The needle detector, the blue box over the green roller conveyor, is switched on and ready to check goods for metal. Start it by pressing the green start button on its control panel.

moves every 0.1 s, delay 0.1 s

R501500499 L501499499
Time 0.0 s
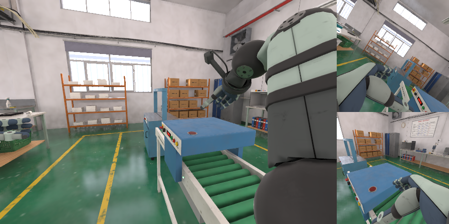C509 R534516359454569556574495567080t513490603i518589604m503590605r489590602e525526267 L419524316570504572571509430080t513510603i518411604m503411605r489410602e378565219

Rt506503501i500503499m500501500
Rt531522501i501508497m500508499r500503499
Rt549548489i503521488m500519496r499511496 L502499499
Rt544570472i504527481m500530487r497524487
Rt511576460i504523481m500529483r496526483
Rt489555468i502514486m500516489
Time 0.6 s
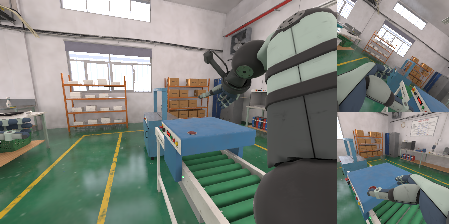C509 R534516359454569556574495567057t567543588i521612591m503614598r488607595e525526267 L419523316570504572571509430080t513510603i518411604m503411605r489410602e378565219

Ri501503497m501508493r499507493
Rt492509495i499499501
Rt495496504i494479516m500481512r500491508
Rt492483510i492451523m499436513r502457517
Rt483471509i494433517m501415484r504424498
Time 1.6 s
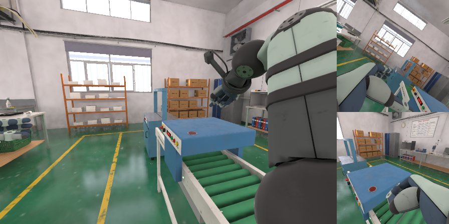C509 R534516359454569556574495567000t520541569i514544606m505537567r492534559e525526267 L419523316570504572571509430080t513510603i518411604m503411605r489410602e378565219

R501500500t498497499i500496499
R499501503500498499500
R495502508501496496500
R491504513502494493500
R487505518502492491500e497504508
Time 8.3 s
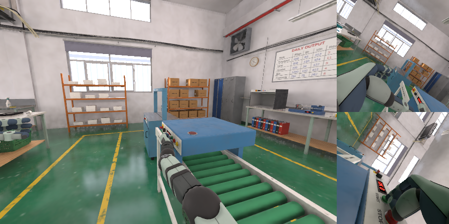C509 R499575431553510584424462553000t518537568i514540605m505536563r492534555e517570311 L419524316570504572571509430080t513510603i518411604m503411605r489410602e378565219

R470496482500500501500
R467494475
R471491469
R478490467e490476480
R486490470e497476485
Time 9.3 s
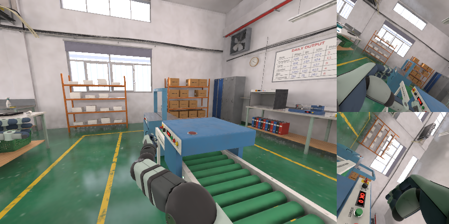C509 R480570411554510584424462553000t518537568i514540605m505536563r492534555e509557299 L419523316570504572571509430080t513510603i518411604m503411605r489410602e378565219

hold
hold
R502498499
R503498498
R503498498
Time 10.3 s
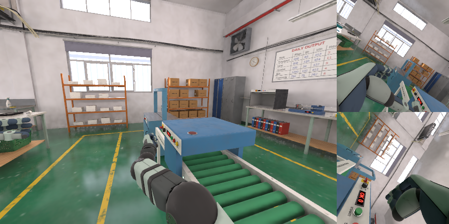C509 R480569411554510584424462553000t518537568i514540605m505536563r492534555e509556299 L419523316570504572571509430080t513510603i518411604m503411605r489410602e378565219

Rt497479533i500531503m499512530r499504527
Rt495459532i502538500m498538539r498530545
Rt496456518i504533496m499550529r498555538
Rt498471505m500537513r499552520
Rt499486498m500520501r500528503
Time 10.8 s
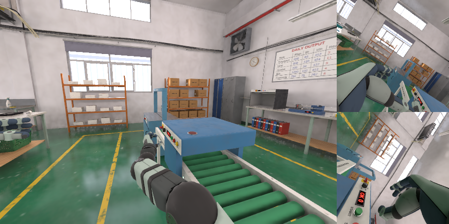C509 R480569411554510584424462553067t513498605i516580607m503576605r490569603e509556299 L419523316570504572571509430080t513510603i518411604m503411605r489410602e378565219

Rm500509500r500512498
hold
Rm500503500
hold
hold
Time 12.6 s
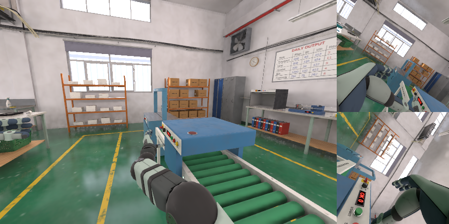C509 R480569411554510584424462553080t512490603i517586605m503590605r490590602e509556299 L419523316570504572571509430080t513510603i518411604m503411605r489410602e378565219

done
